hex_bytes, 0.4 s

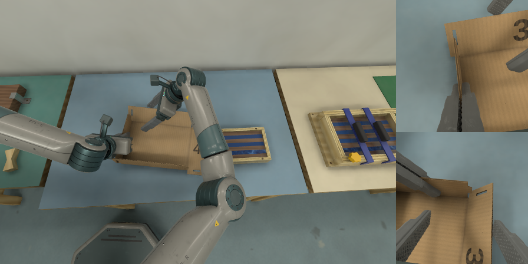R -179 624 354, -65 76 -4, 7 12 99, 102. L -265 659 289, 0 82 57, 99 6 -8, 2. Base. Camera 696, 2 91 42, 100 -2 0

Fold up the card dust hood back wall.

8466687A480080080037A800800800800800800FFF800800800
